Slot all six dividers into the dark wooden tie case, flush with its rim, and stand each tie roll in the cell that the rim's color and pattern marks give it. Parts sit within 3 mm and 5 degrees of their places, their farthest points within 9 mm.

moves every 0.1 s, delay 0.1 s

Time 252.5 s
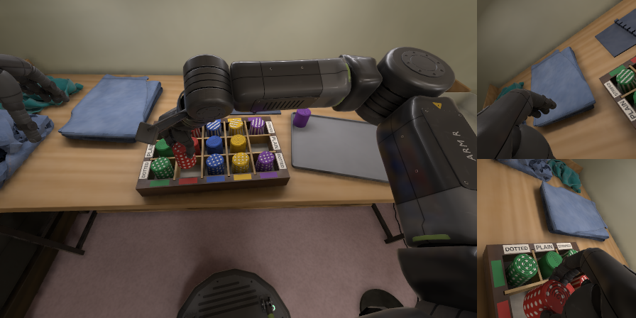C553 R466585323500600500422500563035t515521624i524571625m507570625r490541565l478539558e565538316 L409558319500600500519499402096t515512623i521394624m504394625r487393622l472396602e368548243 E489543

hold
R502499499
R502499500
hold
hold
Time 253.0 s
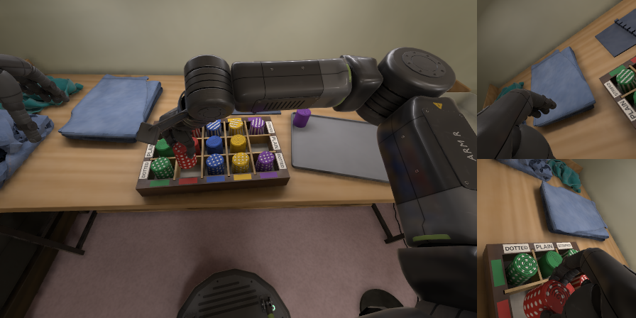C553 R467585323500600500422500563035t515521624i524571625m507570625r490541565l478539558e565538316 L409558319500600499519499402096t515512623i521394624m504394625r487393622l472396602e368548243 E489543

R501508499
R501519499
R501531498e498514502
R501535499
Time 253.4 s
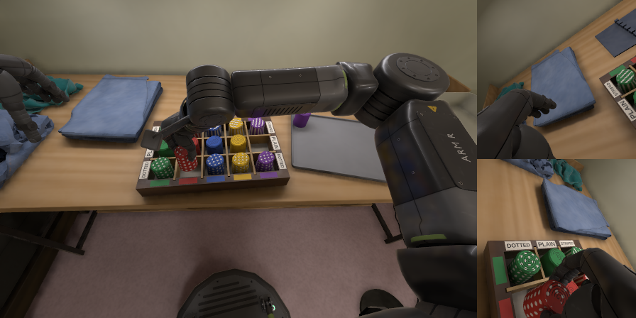C553 R467590323500600500422500563035t515521624i524570625m507570625r490541565l478539558e565540317 L409558319500600500519499402096t515512623i521394624m504394625r487393622l472396602e368548243 E489543

R501530499
R501522499t500501500
R501511499t500498500i500503500m500503500
R501505499t500493500i500508500m500508500l501500501
